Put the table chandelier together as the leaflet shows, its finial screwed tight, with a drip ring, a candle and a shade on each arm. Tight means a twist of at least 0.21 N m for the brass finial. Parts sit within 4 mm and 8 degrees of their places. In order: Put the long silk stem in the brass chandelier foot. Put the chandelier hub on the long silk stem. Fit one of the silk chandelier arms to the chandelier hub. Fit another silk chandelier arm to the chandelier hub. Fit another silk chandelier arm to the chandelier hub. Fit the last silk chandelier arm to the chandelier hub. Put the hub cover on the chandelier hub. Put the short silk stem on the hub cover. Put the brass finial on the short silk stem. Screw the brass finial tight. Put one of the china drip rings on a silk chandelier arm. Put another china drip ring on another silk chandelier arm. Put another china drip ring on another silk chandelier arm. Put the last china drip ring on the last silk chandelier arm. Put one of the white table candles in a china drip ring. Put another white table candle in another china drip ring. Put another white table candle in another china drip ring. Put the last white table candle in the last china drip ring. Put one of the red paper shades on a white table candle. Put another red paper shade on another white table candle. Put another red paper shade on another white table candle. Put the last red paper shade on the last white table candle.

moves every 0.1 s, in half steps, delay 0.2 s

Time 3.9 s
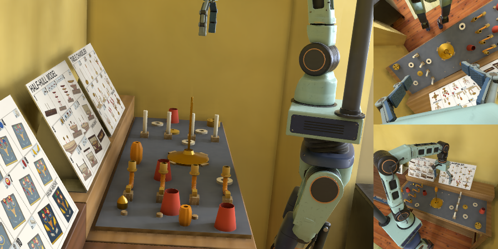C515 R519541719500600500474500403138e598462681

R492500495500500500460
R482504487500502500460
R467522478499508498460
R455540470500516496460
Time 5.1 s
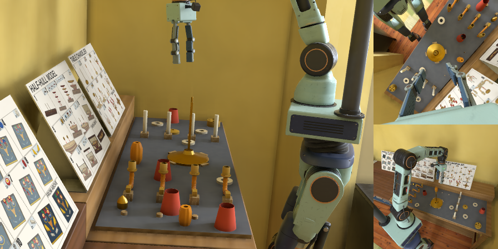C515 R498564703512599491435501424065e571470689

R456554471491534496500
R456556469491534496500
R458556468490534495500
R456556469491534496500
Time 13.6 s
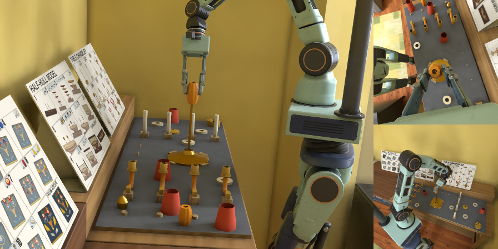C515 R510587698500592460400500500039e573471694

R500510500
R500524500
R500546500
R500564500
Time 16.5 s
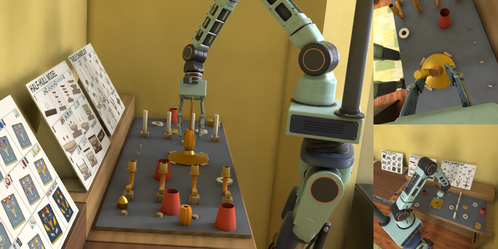C515 R510622699500592460400500500057e557484706

R512474549502498499500
R518480576502496499500
R523486595504494500500
R525490603509494499500
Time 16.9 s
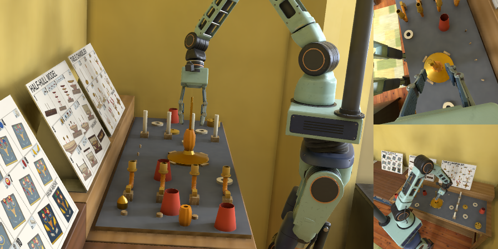C515 R512614707500592461400500499068e561482707

R527494601512492500500
R526496604512490500500
R526498604512490500500
R524500604513492501500
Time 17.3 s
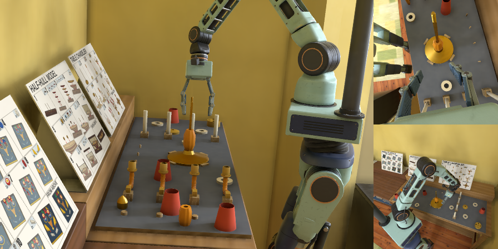C515 R517612729502594467400500493083e563484713

R525502605513492501500
R526502604513490501500
R526506604513490501500
R526506604513492501500
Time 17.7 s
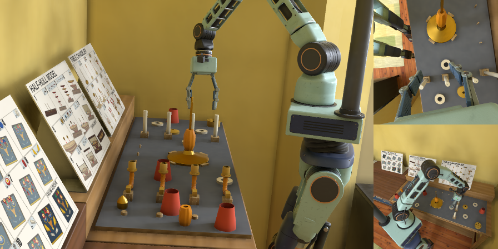C515 R522612752503597475401500486083e564488720

R526510604513492501500
R526512604513492501500
R525516603513490501500
R524518604512490504500
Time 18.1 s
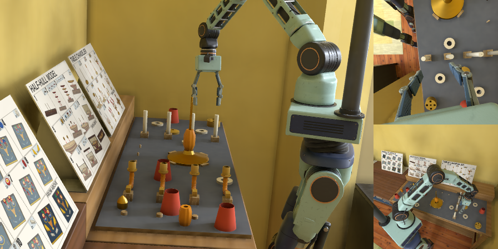C515 R527613776503599484402500479083e565494729

R525522603512492504500
R525528603514492503500
R522538597514492503500
R520546591511492502500
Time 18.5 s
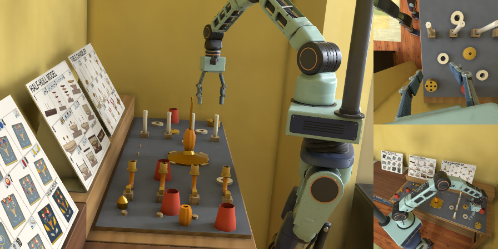C515 R533618799502600492404500473083e566504739

R519556578509494504500
R513560558507496503500
R505550530
R500536512
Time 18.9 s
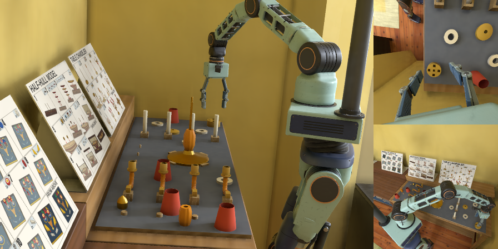C515 R537628817501600498405500468083e568519748

R498518501
hold
hold
hold
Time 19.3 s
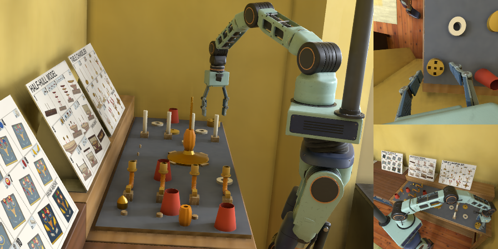C515 R537635820500600499406500467083e568523750

hold
R499508503
R500518504
R502532503
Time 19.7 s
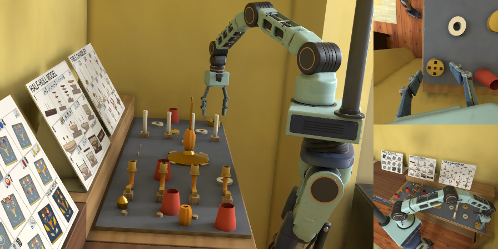C515 R537635820500600500406500467083e568523750

R500538504
R499534503
R500524500
R500510500503500501500
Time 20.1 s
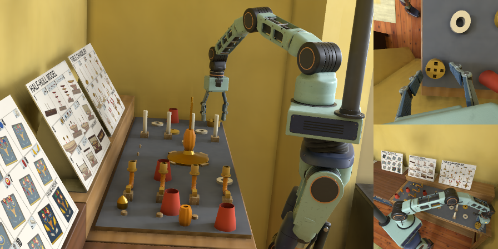C515 R537643821500600499406500467083e568529751

hold
hold
R500500500500500500467
hold
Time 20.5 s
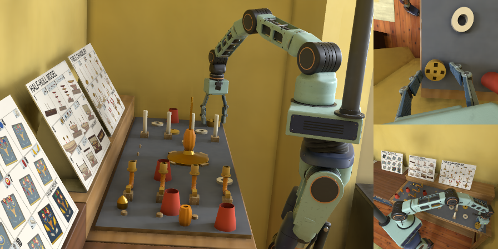C515 R537644821500600501406500467083e568529751

hold
hold
hold
hold
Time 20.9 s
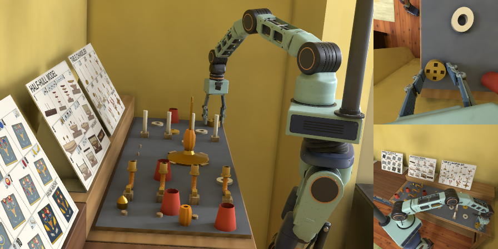C515 R537644821500600501406500467058e568529751

hold
hold
R500502500500500500490
hold
hold
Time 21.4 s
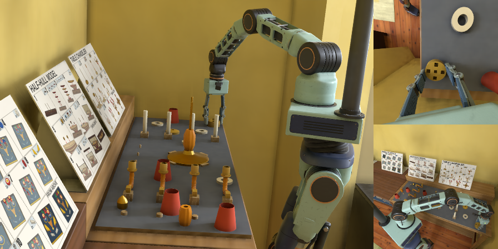C515 R537644821500600501406500467057e568529751

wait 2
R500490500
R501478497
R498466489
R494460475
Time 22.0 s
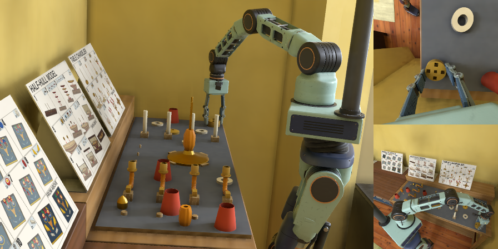C515 R537643821500600501406500467057e568527751

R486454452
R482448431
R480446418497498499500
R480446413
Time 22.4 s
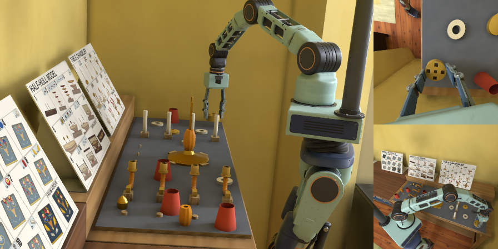C515 R535634813500600501406500467059e566513744

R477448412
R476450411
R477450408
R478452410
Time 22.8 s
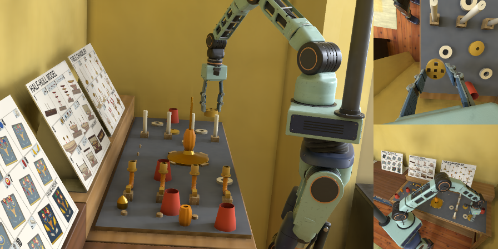C515 R531622794499600501406500466057e565496731

R479452411
R478454410496498498500e511452443
R477454408
R476454411
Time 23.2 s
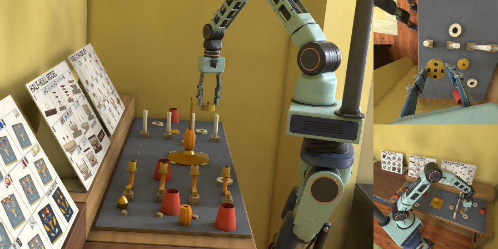C515 R527611774500600501406500466057e567484717

R475454409
R477456408
R477456408499498498500
R477456408
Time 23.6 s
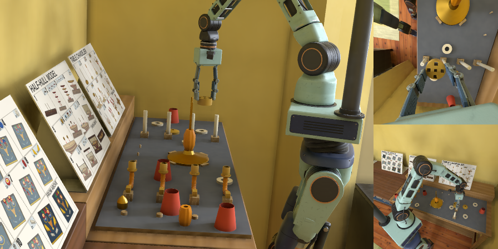C515 R522601753500600500406500465057e570475704

R477458408
R477460408498498501500
R476460406
R477462405
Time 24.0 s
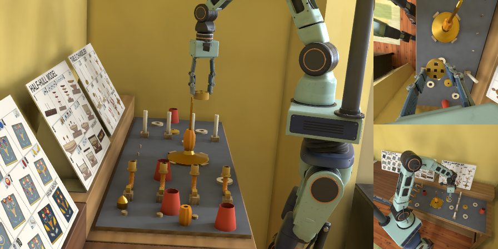C515 R517591730500600500407500464057e576469692

R477468412497500499500
R481478422
R486490445
R492500469
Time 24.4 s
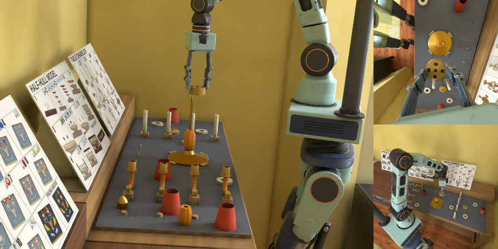C515 R513584713500600499407500464057e581466684

R496502486
hold
hold
hold
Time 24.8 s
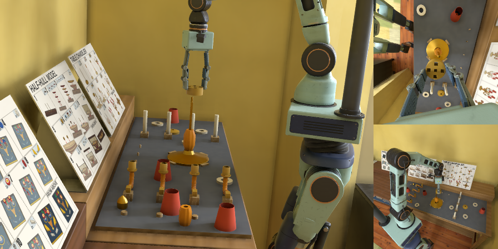C515 R512584706501600499407500464057e581466683

hold
R497498492
R495498484502500499500
R493496471502502499500
R491496460502504499500
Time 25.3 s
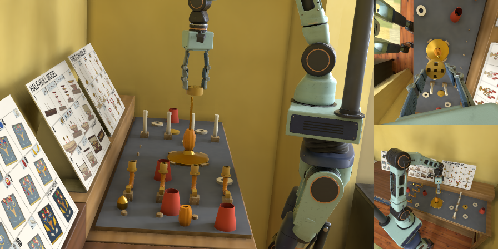C515 R511583705501600499407500464057e581466683

R493496467
R493498478
R496506490
R498514497
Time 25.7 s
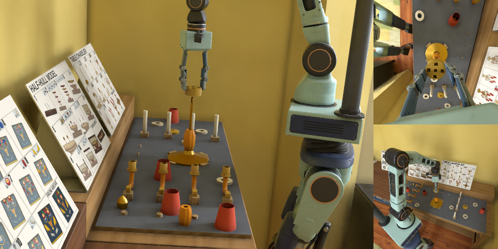C515 R510583698501600500406501466057e581465681

R500518500
R500518500
R500520500501500502500
R500520500
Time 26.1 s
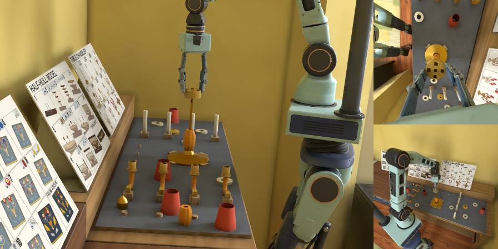C515 R510586698501600500406501466057e579466681

R500518500
R500516500
hold
hold
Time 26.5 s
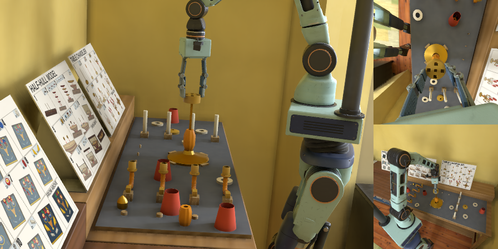C515 R510590698501600500406501466057e577467681

hold
R500510500
R500524500
R500544500
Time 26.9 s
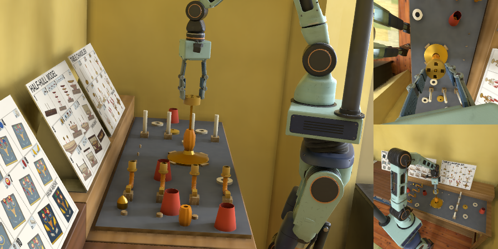C515 R510591698501600500406501466057e576467682

R500560500
R498570501
R498570501
R499554498
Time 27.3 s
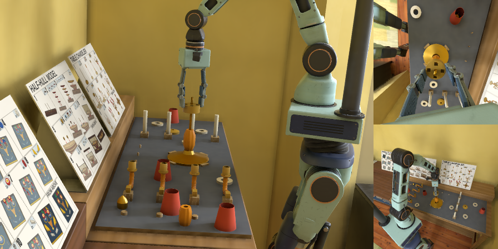C515 R510602698501600500406501466057e568471683

R499538498
R500524500
R498518501
hold
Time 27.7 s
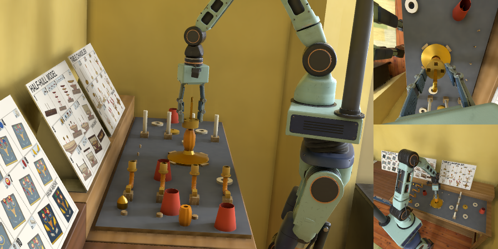C515 R510613698501600500406501466057e562475684

hold
R500502500500500500517
hold
hold
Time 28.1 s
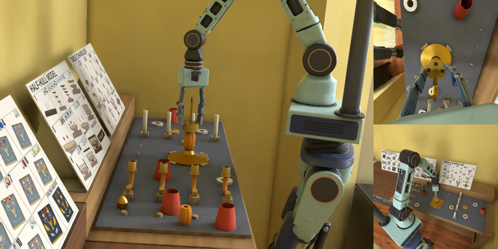C515 R510614698501600500406501466057e562475685

hold
R500500500
hold
hold
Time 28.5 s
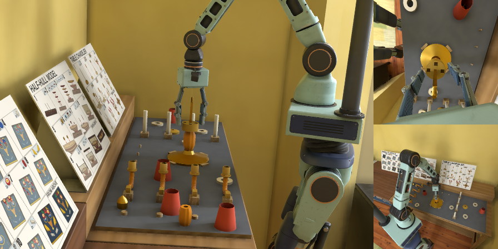C515 R509614698501600500406501466074e561475685

R500488500
R500470500
R500444500
R500424500
R500418500
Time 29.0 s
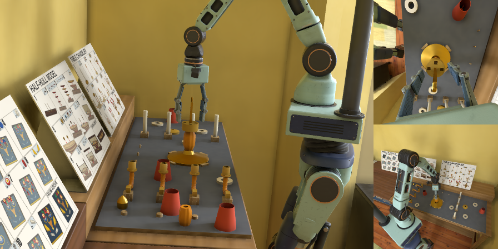C515 R509608698501600500406501466074e566472684

R502424499
R502446492
R506470480499498498464
R512494456499486498500
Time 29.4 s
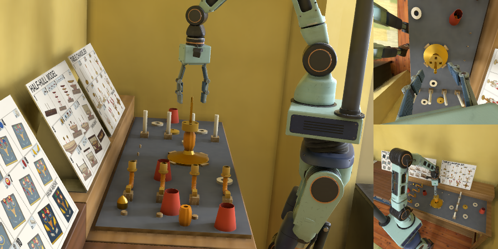C515 R510592697500600500406500466074e576467681

R517510434499474498500
R519518426499458498500
R519522429497446499500
R520522430496440498500
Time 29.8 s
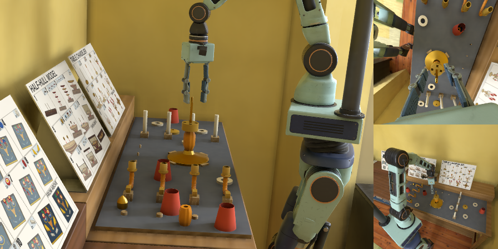C515 R513593685501600500415501448039e579466678

R519522433496440498500
R517524434498440497500
R518524436498440497500
R517524437498440497500
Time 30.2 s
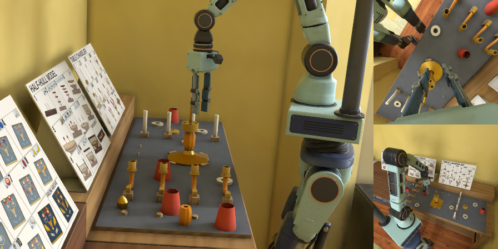C515 R518598670503600499447501415038e578466676

R518524436497440495500
R517524437498440497500
R517526437498442497500e475512495
R518526439498442497500
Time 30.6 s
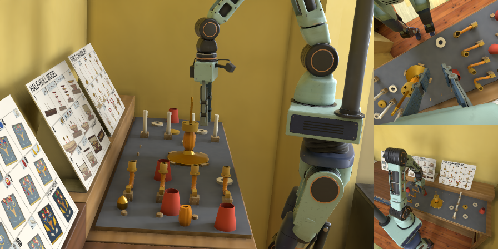C515 R522604654506600501496501400038e574468673

R518526439500440496500
R517526437501440497500
R517526437501440497500
R517526437501440497500
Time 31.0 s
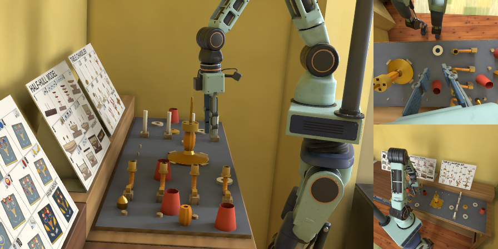C515 R526609642508600504536501407038e567471670

R517528437501440497500
R517530437501440497500
R516528440501442497500
R516528440501440497500
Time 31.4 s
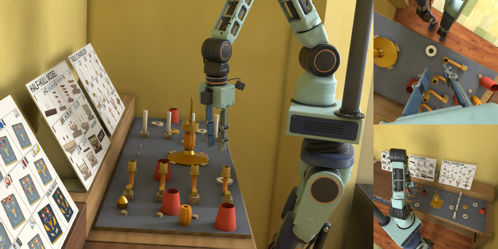C515 R530615628507599509574501433038e560476663

R518530439503440498500
R517532437502440499500
R517534437502444499500
R518538436503454501500
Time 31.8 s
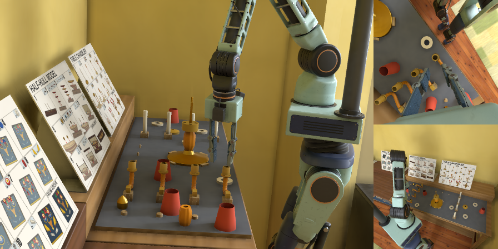C515 R534622615504599514596500473038e554483653

R518540436501464502500
R513534454500480500500
R505524475500492500500
R501512490
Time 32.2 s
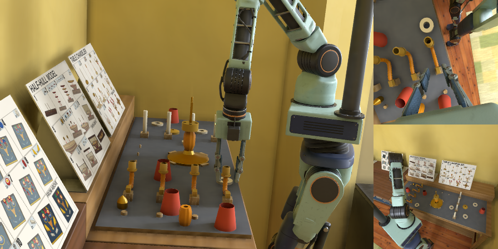C515 R538630602500599516600500500038e551490642

R501504497
hold
hold
hold
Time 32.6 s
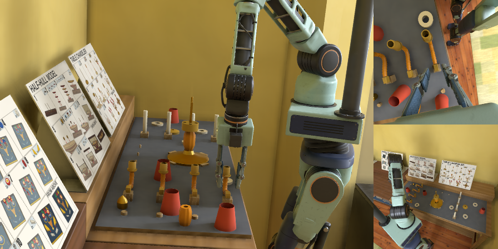C515 R538632601500599516600500501038e550492640

R501506502
R501514502
R502526499
R502530499498500501500
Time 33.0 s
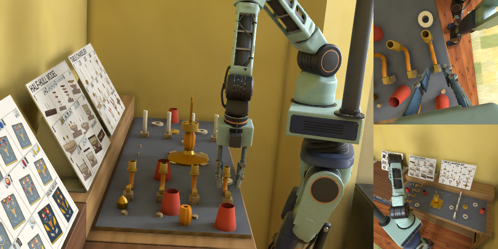C515 R539633601500599516600500501038e550493640

R502526499
R503518501
R500508500
hold
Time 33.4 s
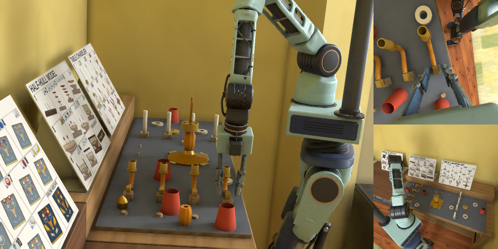C515 R539639601500599515600500501038e549496637

hold
R500500500500500500469
hold
hold
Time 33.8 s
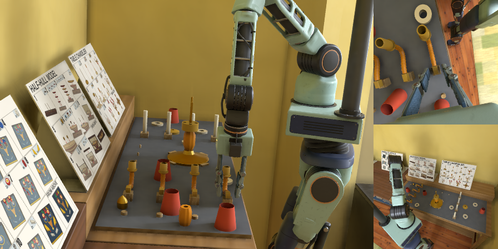C515 R539639601499599515600500501035e549496637

hold
hold
hold
hold
